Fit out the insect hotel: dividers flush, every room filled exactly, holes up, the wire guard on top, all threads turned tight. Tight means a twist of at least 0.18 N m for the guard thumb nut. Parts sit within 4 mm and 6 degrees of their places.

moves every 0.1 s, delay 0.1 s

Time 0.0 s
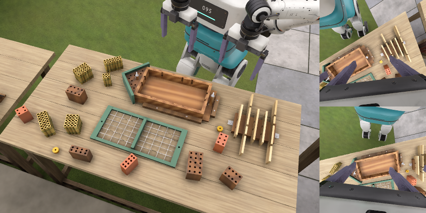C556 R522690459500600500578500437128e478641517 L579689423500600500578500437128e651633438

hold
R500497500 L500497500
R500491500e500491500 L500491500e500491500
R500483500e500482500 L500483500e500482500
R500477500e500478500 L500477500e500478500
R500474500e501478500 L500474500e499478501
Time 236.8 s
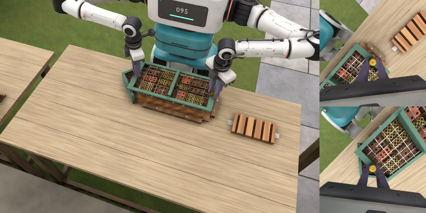C556 R478730451500600500516500401023e409655480 L564730423500600500538500407025e638654420

R500500500500555500500 L499500500500555501500
R500500500500555500500e501497500 L499500500500555500500e500500499
R500500500500555500500 L499500500500555500500
R500500500500555500500 L499500500500555500500
R500500500500555500500e502496499 L499500500500555500500
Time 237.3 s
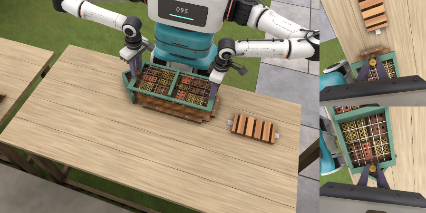C556 R478730451500600500422500437023e409654480 L564730423500600500438500422025e638655420

R500500500500555500500 L499500500500555500500
R500500500500555500500 L499500500500555500500e501499500
R500500500500555500500 L499500500500555500500
R500500500500553500500e501496500 L499500500500552500500
R500500500500495500500 L500500500500495500500
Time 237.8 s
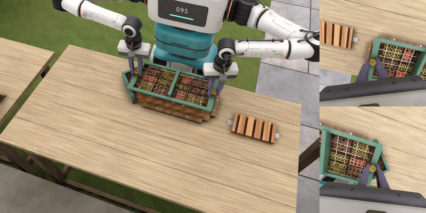C556 R478731451500600500406500535023e409652480 L564731423500600500401500514025e638656420

hold
hold
hold
hold
L500500500500517500500
L500500500500535500500e499500500
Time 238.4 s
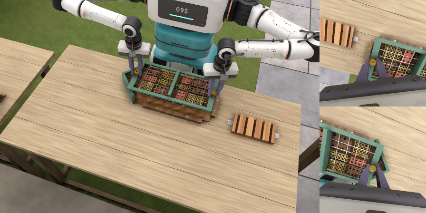C556 R478731451500600500401500512023e409653480 L564730423500600500400500494025e638656420

L500500500500546500500
L500500500500553500500
L500500500500556500500e501499501
L500500500500555500510
L500500500500549500500
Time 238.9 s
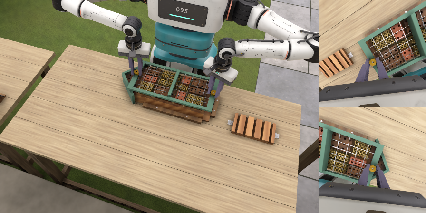C556 R478731451500600500401500512023e409653480 L564731423500600500438500578025e639656420

L500500500500540500500
L500500500500524500500
hold
hold
hold
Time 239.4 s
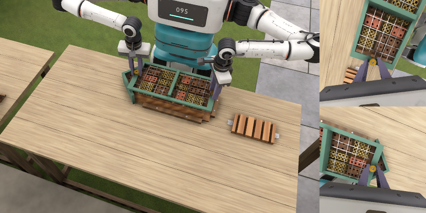C556 R478731451500600500401500512023e409653480 L564731423500600500482500598035e639657420

hold
hold
L500500500500484500500e500496500
L500500500500466500500
L500500500500455500500
L500500500500448500500
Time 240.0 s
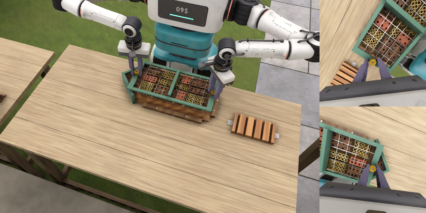C556 R478731451500600500401500512023e409653480 L564731423500600500441500581035e639657420

L500500500500445500500e499497500
L500500500500445500500
L500500500500445500500
L500500500500445500500
L500500500500445500500e499496500
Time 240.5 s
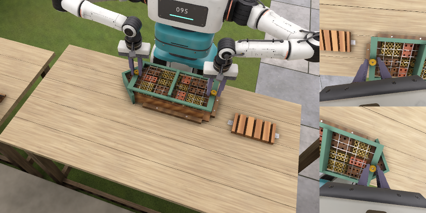C556 R478731451500600500401500512023e409653480 L564731423500600500401500489035e638656420

L500500500500445500500
L500500500500445500500
L500500500500445500500
L500500500500445500500e499497500
L500500500500445500500
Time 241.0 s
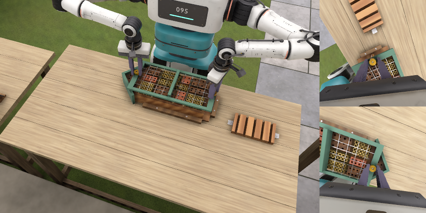C556 R478731451500600500401500512023e409653480 L564731423500600500462500408035e638655420

L500500500500445500500
L500500500501445500500e499499500
L500500500501445500500
L500500500500445500500
L500500500500445500500e500497501
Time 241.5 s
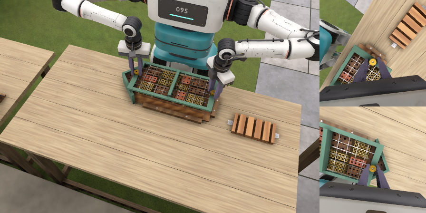C556 R478731451500600500401500512023e409653480 L564731423500600500562500421035e638655420

L500500500500445500500
L500500500500445500500
L500500500500445500500e499497500
L500500500500445500500
L500500500500445500500
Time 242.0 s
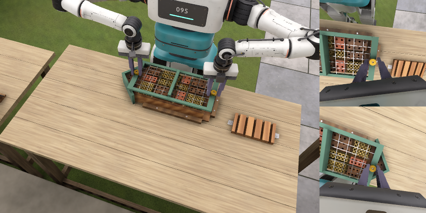C556 R478731451500600500401500512023e409653480 L564731423500600500599500516035e638653420

L500500500500445500500
L500500500500446500477e502497501
L500500500500452501500
L500499500500461501500
L500500500500478500500
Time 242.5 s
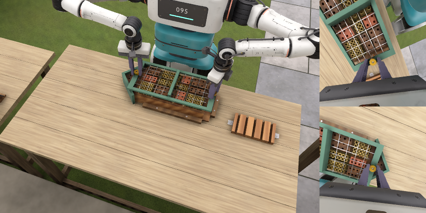C556 R478731451500600500401500512023e409653480 L564730423499600500546501589031e639653421

hold
L500500500500499500500
hold
hold
hold
L500500500500517500500
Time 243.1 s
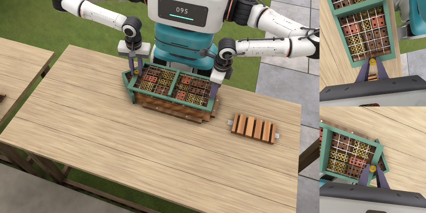C556 R478731451500600500401500512023e409653480 L564730423499600500540500592025e639653421

L500500500500534500500e499498500
L500500500500545500500
L500500500500552500500
L500500500500554500500
L500500500500555500500e500500500
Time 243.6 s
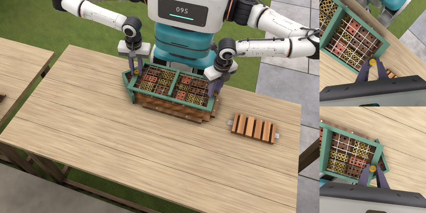C556 R478731451500600500401500512023e409653480 L564730423499600500595500530025e639654420

L500500500500556500500
L500500500500555500500
L500500500500555500500e499500499
L500500500500484500500
hold
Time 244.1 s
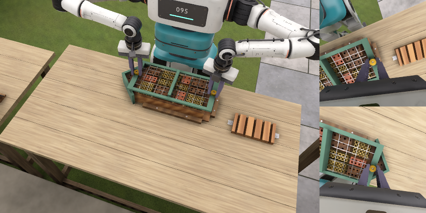C556 R478731451500600500401500512023e409653480 L564730423500600501593500464025e638654420

hold
hold
hold
R500500500500518500500 L500500500500518500500
R500500500500536500500 L500500500500536500500
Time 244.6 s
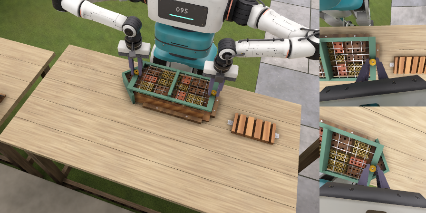C556 R478731451500600500403500523023e409653480 L564730423500600501596500472024e638654420

R500500500500541500500 L500500500500542500500
R500500500500537500500 L500500500500538500500
R500500500500525500500 L500500500500524500500
R500500500500512500520 L500500500500511500520
hold
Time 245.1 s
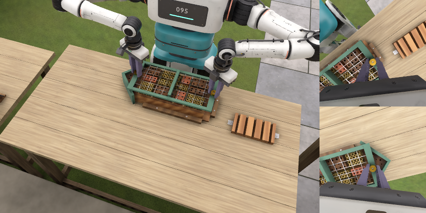C556 R478731451500600500427500569025e409653480 L564730423500600501567501426024e638655420

hold
hold
hold
hold
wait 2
R500490500500500500505e501491502 L500490500500500500505e501492502
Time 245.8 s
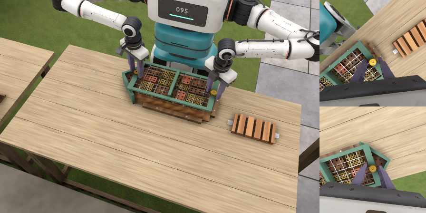C556 R478731451500600500428500570045e409653480 L564730423500600501567501426045e638655420

R499478500 L501478500
R495467500 L504467497
R490460499 L507460493
R483459497 L512459488
R478463497 L516463484
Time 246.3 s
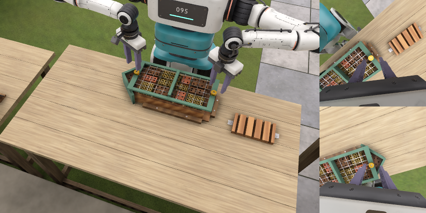C556 R473712450500600500428500570050e407645487 L567712420500600501567501426050e642649425

R480472498 L514472486
R486481498 L510481490
R492491498 L505491494
hold
R500500500 L500500500
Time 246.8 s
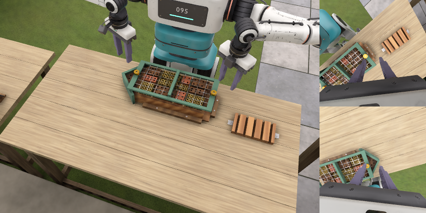C556 R467703450500600500428500570050e405644493 L572703416500600501567501426050e645648427

hold
hold
hold
hold
hold
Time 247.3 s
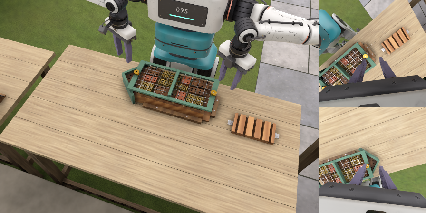C556 R467703450500600500428500570050e405644492 L572703416500600501567501426050e645648427

hold
hold
hold
hold
hold
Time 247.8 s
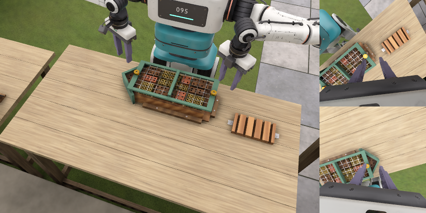C556 R467703450500600500428500570050e405644492 L572703416500600501567501426050e645648427

done
